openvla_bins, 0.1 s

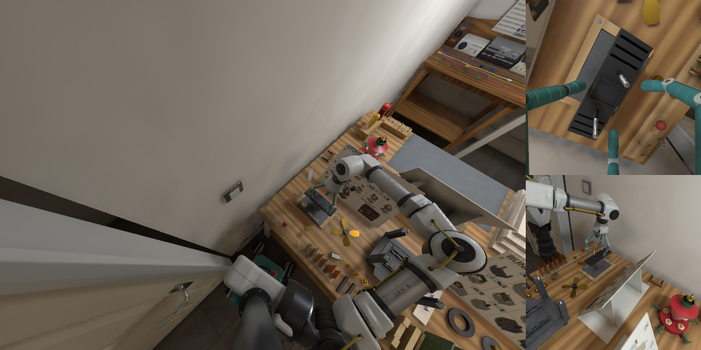R 307 128 916, -7 55 84, -74 53 -41, 85, tips 0 -49 199, 42 25 199, -43 25 199. Base. Camera 1023, 0 -47 -88

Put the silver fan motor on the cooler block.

129 125 119 128 126 125 107 128 132 128 124 126 128 131 126 128 128 128 128
